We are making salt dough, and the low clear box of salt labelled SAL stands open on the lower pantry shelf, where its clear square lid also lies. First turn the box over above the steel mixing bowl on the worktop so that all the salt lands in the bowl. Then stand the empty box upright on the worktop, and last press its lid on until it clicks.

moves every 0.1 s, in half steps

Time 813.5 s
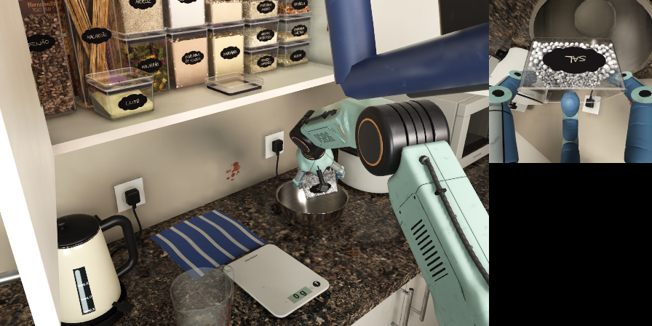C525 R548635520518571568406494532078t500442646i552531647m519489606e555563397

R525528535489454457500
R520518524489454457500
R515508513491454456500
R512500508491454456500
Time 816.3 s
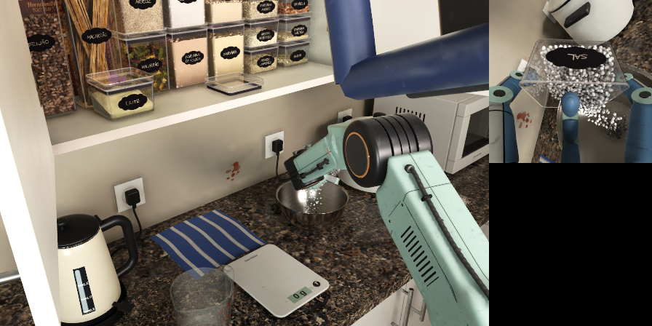C525 R546639526524542587517587453077t500443646i550534647m519489606e551568400

R492500493511492477500
R494498492511492477500
R494500492511494477500
R494500492511494477500
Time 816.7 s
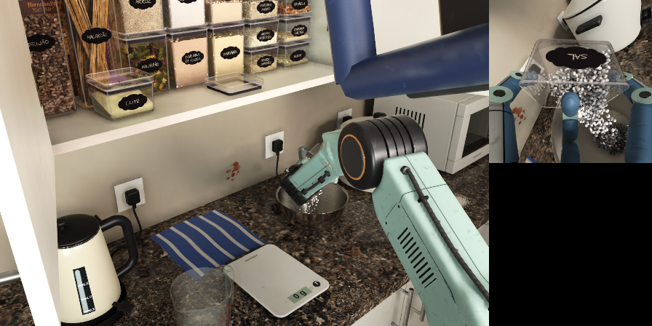C525 R545638525525532591532586461077t500443646i550534647m519489606e549569399

R494500492511494477500
R496500491511494475500
R496502491512496474500
R496502491512496473500
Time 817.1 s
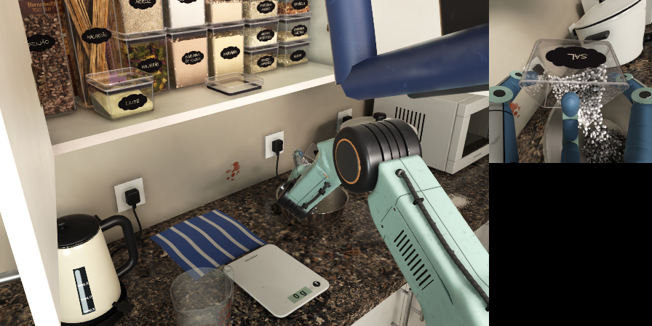C525 R544638523526518595551581471077t500443646i550534647m519489606e547571400

R497500493513496472500
R498500492513498472500
R498504492513498472500
R499502494512498473500
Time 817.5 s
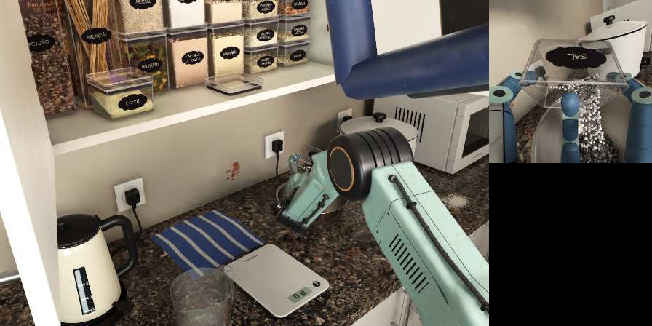C525 R543638522526504596567571479077t500443646i550534647m519489606e546575402

R500502496509500481500
R501500497508500488500
hold
R500500500501500497500
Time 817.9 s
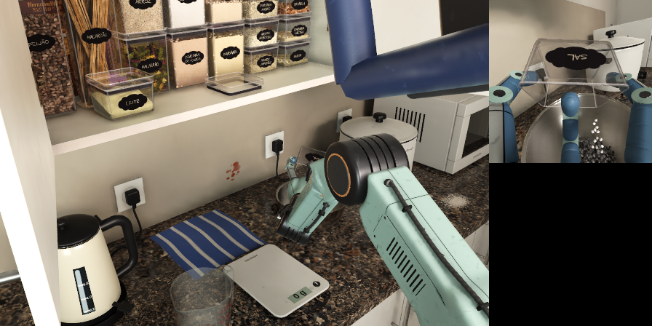C525 R543638521526497597575564482077t500443646i550534647m519489606e545578403

hold
hold
hold
hold
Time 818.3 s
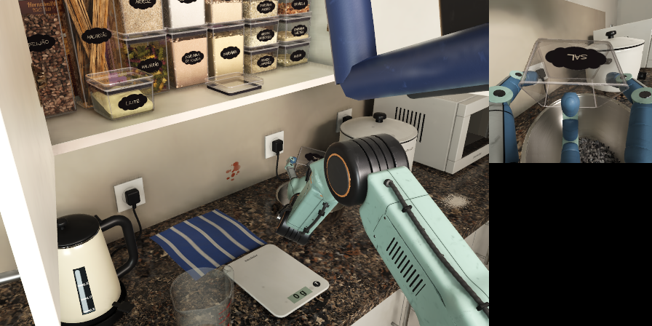C525 R543638521526496597575564482077t500443646i550534647m519489606e545578403

hold
R502500499
hold
hold
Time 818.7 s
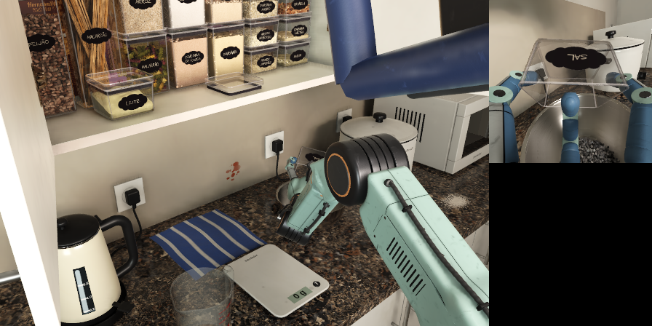C525 R543638521526496597575564482077t500443646i550534647m519489606e545578403

hold
R502498499501504517500
R501494497502508534500
R501488493503512554500
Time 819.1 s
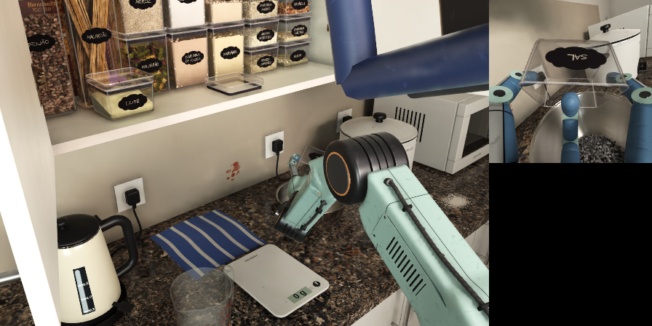C525 R543637520530500595562576481077t500443646i550534647m519489606e545577402

R502486490505516568500
R503484488506518576500
R506486489505518577500
R506484489504518575500
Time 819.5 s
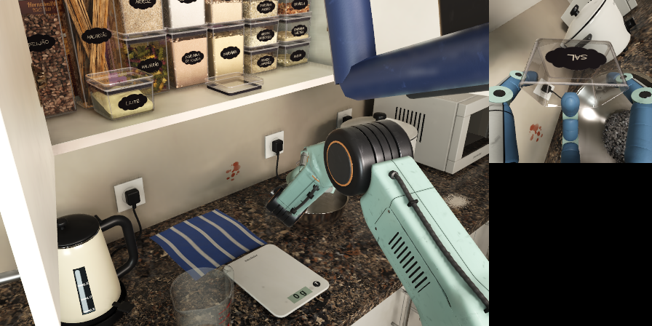C525 R545635518537515592509598480077t500443646i550534647m519489606e544570399

R506484489506520576500
R508486483510522575500
R511490477514524573500
R514494469520530568500
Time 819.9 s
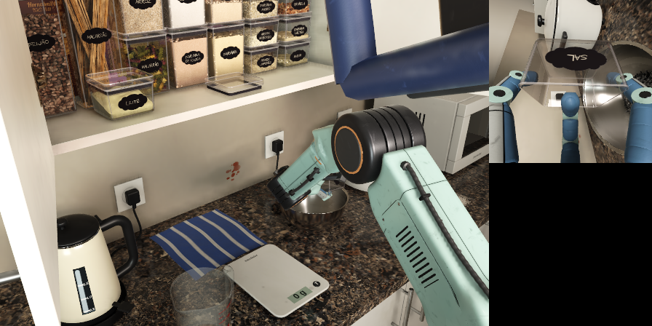C525 R546633514539528588459591490077t500443646i550534647m519489606e546563394

R517498461525536563500
R519500456528540560500
R520500453529542559500
R520502453529542559500
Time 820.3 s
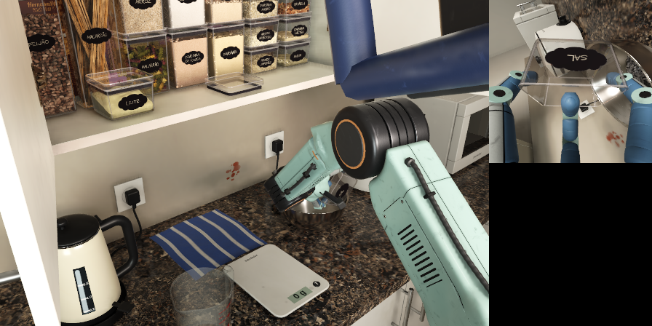C525 R551633504551531580422556527077t500443646i550534647m519489606e545559391

R522502452529544559500
R522502452529544559500
R522502452529544557500
R522500452529544559500
